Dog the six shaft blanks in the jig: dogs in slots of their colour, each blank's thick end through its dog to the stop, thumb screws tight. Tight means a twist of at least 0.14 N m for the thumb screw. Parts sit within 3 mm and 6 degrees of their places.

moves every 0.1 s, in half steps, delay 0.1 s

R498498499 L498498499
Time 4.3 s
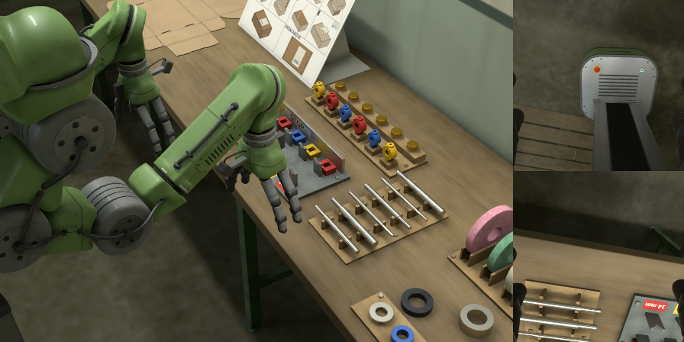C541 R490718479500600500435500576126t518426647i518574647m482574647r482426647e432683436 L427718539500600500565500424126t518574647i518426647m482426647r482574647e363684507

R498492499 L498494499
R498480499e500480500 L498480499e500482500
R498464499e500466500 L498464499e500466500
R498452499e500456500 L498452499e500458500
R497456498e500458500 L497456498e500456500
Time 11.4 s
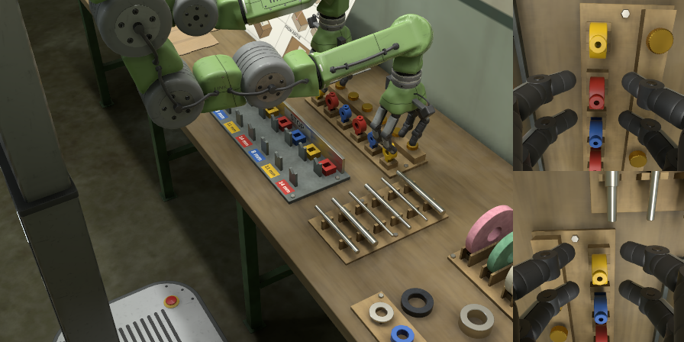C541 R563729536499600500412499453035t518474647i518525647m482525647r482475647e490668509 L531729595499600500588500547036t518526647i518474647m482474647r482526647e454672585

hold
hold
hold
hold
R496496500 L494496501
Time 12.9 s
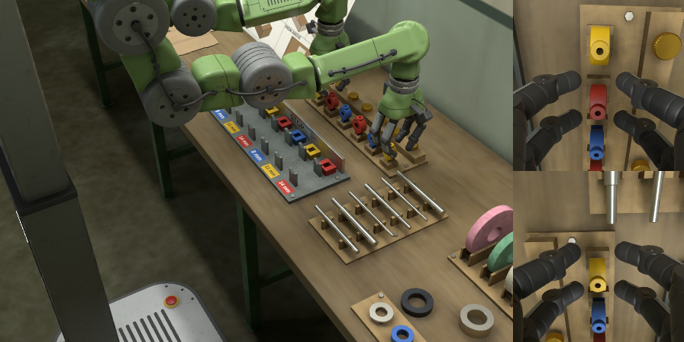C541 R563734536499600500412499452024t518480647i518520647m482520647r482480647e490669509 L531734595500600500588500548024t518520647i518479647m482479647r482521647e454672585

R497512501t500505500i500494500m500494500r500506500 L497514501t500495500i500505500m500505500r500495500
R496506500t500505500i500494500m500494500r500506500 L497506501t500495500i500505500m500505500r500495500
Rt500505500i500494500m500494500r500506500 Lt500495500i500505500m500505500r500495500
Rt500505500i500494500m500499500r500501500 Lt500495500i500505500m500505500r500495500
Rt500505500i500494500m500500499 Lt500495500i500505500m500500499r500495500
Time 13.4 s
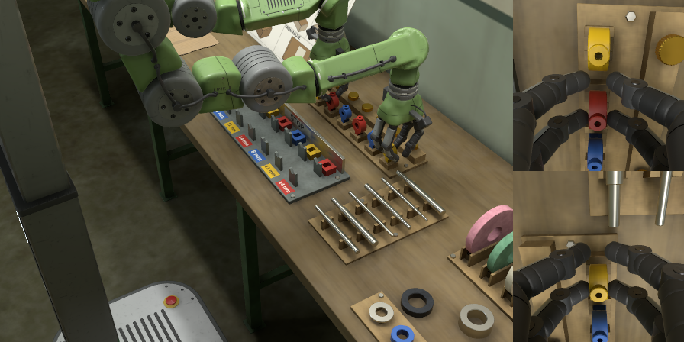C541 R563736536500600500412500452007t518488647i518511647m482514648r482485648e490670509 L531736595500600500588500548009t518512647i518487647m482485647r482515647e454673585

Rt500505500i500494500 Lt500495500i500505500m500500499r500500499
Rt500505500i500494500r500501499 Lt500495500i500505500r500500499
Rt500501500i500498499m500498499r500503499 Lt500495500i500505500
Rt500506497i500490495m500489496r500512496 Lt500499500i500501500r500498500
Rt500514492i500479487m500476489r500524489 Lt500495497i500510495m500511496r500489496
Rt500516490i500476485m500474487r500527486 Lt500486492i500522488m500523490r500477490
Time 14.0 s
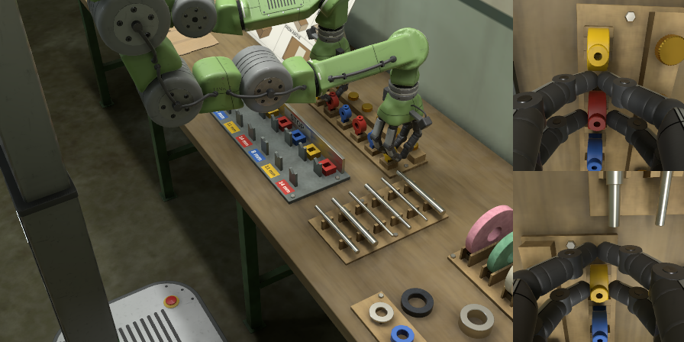C541 R563736536500600500412500452000t518493646i518505646m482514646r482487647e490670509 L531736595500600500588500548000t518506647i518492647m482484647r482514647e454673585

Rt500509496i500486493m500484494r500516493 Lt500478486i500532479m500534481r500467480
Rt500500499i500497499m500494498r500506498 Lt500484491i500524486m500526487r500474486
Rt500499499i500499499m500495498r500505498 Lt500492495i500514492m500516493r500483492
Rt500500499m500495498 Lt500499499i500503498m500506498r500494498
Lt500501500i500500499m500504499r500496499
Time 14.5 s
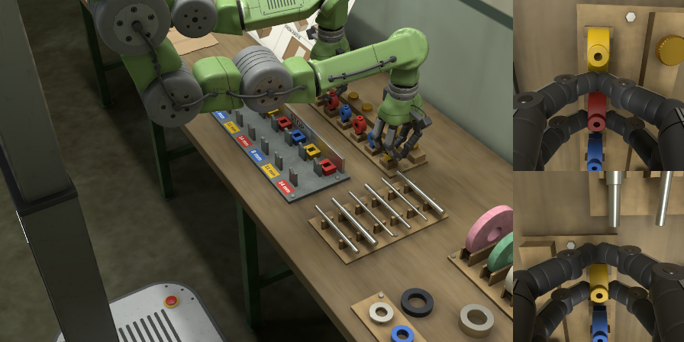C541 R563736536500600500412500452000t518492645i518505646m482514647r482486647e490670509 L531736595500600500588500548000t518505645i518494645m482486646r482512646e454673585

R497494501 L496494500t500501500
R497486501 L496486500t500500499
R498470499 L497470501m500505498
R497450501 L497452501t500491495i500514493m500518492r500482492
R483438504 L488440497t500482490i500526484m500530484r500470483
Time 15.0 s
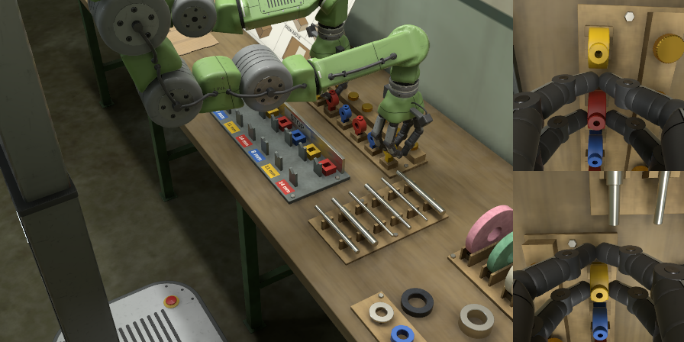C541 R563733536500600500412500452000t518492645i518505645m482515647r482486647e490668509 L531732595500600500588500548000t518507645i518493645m482485647r482513647e454671585

R462432507 L472434492t500481489i500527483m500532482r500468481
R437446515t500502500i500497499 L453446485t500488493i500517490m500523489r500477488
R414468522 L437470477t500496497i500507496m500513494r500487494
R400490525 L425492472t500503501i500498501m500504499r500497499
R397498525t500502499 L425500472i500498501m500504499
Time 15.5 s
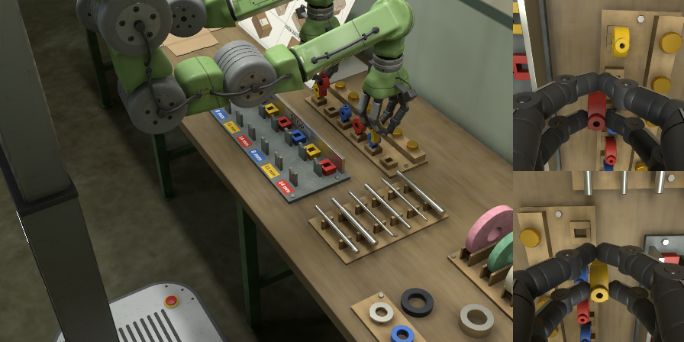C541 R549720540500600500412500452000t518492646i518505645m482515647r482486647e476668507 L521720592501600500588499548000t518506644i518494644m482485646r482512646e443674582

R397500525t500503499 L427500473i500498501
R400500525 L428500472t500496498i500505498m500510496r500489496
R408506523 L433504475t500486492i500519489m500524488r500476488
R425514519 L446512481t500478486i500530479m500535479r500465478
R450526512i500496499 L464526487t500482489i500525483m500532482r500469481
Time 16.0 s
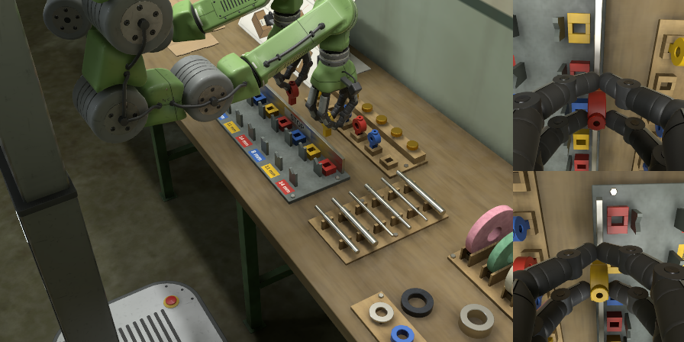C541 R524721546501600500412500452000t518493646i518506646m482515647r482486647e459672503 L503721585501600500588499548000t518506644i518495644m482486646r482512646e428679579

R478540505 L484540492t500490495i500515492m500523490r500478489
R494542501 L497542498t500497498i500506497m500513495r500487495
R500528500 L500528500t500504501i500496502m500504499r500497499
R498512499 L497512501
hold
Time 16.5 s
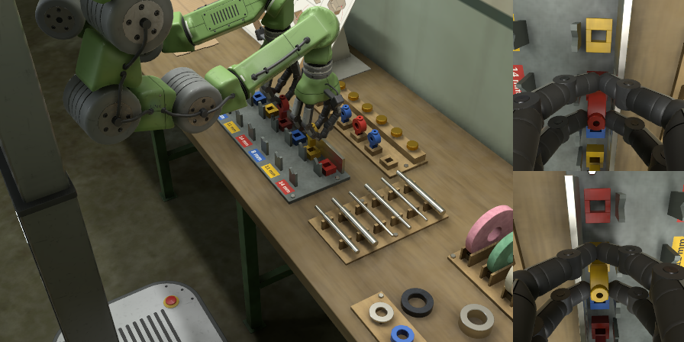C541 R520730547499600500412499452000t518493646i518505646m482515647r482486647e457676503 L501729584500600500588500548000t518508644i518493644m482485646r482513646e425684579

Lt500496499i500505498m500510496r500489496
Lt500486493i500519489m500524489r500476488
Lt500478488i500530480m500535480r500465479
Lt500483490i500524484m500531483r500469482
Lt500490495i500515492m500521490r500478489
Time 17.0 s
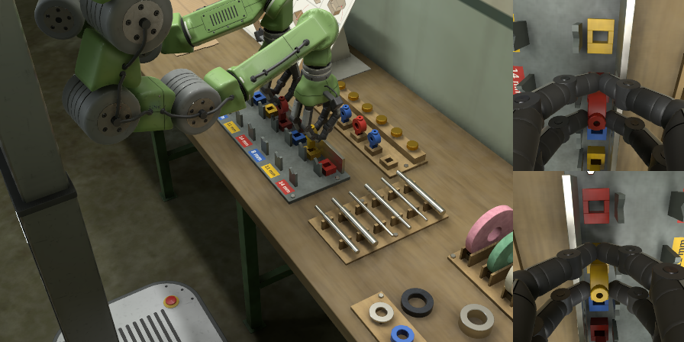C541 R520730547500600500412500452000t518493646i518505646m482515647r482486647e457676503 L500729584500600500588500548000t518505643i518495643m482486646r482512646e425684579

Lt500498499i500505498m500512495r500488495
Lt500504502i500497502m500503499r500496499
Lt500504501i500497502
Rt500502499i500497498
Lt500494497i500508496m500513495r500487494
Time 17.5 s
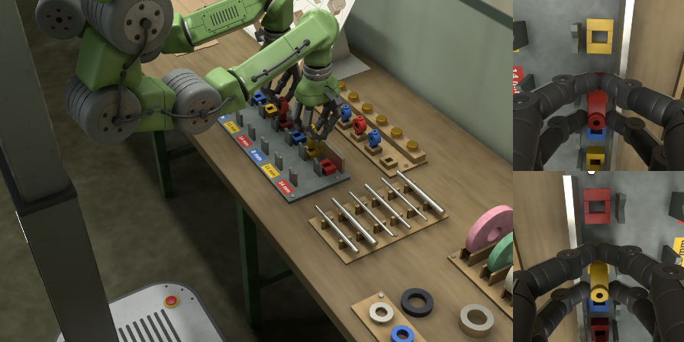C541 R520730547500600500412500452000t518493646i518505646m482515647r482486647e457676502 L500729584500600500588500548000t518509645i518492645m482484647r482513647e425684579

Lt500484492i500522487m500526487r500474486
Ri500497499 Lt500478488i500530480m500536479r500465478
Lt500484491i500523486m500530484r500470483
Lt500491495i500513492m500521490r500480490
Ri500496499 Lt500499499i500504498m500511496r500489496
Lt500504502i500496502m500503499r500496499
Lt500504501m500504499
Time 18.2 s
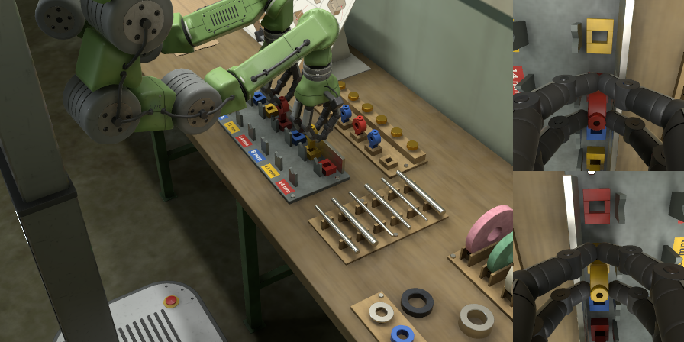C541 R520730547500600500412500452000t518492646i518505646m482515647r482486647e457676502 L500729584500600500588500548000t518507644i518494644m482485646r482513646e425684579

hold
Lt500495498i500507497m500512495r500488495
Lt500485493i500521488m500526488r500475487
Lt500477487i500531479m500536479r500465478
Lt500484491i500522486m500529484r500471483
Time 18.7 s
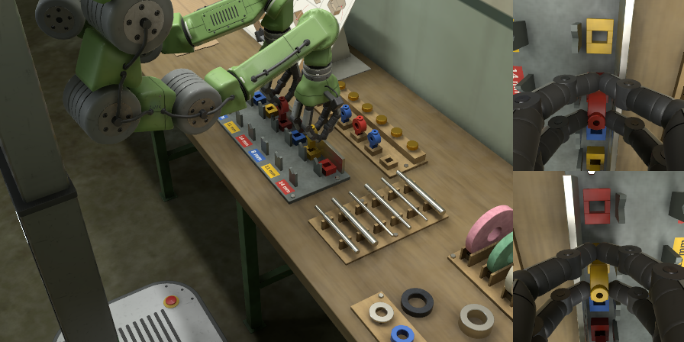C541 R520730547500600500412500452000t518492646i518505646m482515647r482486647e457676502 L500729584500600500588500548000t518505643i518495643m482486646r482512646e425684579

Lt500492496i500513493m500520491r500480490
Lt500499500i500503499m500510496r500490496
Lt500504502i500497502m500503499r500496499
Lt500504501i500497502
Lt500502500
Lt500495498i500507497m500512496r500488495
Lt500484493i500521488m500525488r500475487
